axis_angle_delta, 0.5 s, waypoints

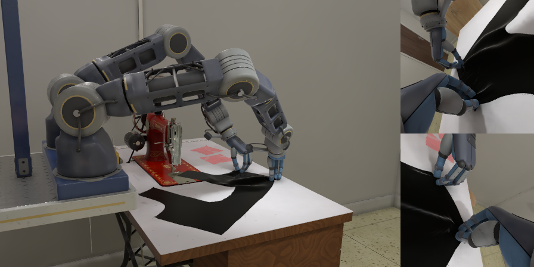R 826 -34 13, 2 2 -100, 64 77 3, 0, tips 15 35 105, 17 47 106, 4 44 104, -10 44 101. L 769 87 13, 0 0 -100, -57 82 0, 3, tips 14 -33 104, 18 -50 106, 3 -48 105, -10 -48 101. Camera 46 -1087 455, 42 88 -22, 90 -43 1

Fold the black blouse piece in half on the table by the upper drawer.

right position: 0.0 0.0 0.4; rotation: -0.03 0.97 0.23 0.1; thumb: 0.2 0.4 -0.1; index: 0.0 -0.3 -0.1; middle: 0.0 0.0 0.0; ring: 0.0 0.0 0.0
left position: -0.1 0.1 0.3; rotation: 0.50 0.84 0.19 0.2; gripper: 0.0; thumb: 0.0 -0.1 0.0; index: 0.0 0.7 -0.2; middle: 0.0 0.3 -0.1; ring: 0.0 0.3 -0.1
